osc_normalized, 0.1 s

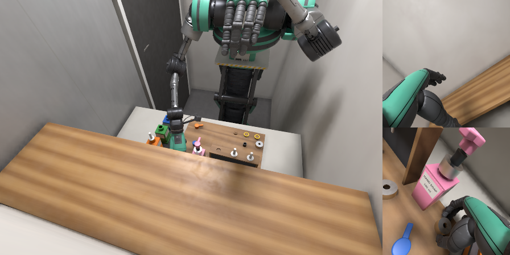R 549 -186 26, 0 1 -100, 94 33 0, 39, tips 15 20 124, 23 74 125, 6 74 125, -9 40 66, -22 39 59. L 582 2 624, 50 0 -87, -87 0 -50, 96, tips 15 12 123, 21 -106 124, 4 -106 125, -13 -107 122, -28 -104 102. Base. Camera 980 46 855, -57 -23 -78, -28 96 -8

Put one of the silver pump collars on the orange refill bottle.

[0.000, 0.000, 0.000, 0.000, 0.000, 0.000, 0.34, 0.001, 0.008, 0.000, 0.000, -0.016, 0.000, 0.000, -0.016, 0.000, 0.000, 0.000, 0.000, 0.000, 0.000, 0.000, 0.000, 0.000, 0.000, 0.000, 0.000, 0.000, -1.00, 0.000, 0.000, 0.000, 0.000, 0.000, 0.000, 0.000, 0.000, 0.000, 0.000, 0.000, 0.000, 0.000, 0.000, 0.000, 0.000, 0.000, 0.000]
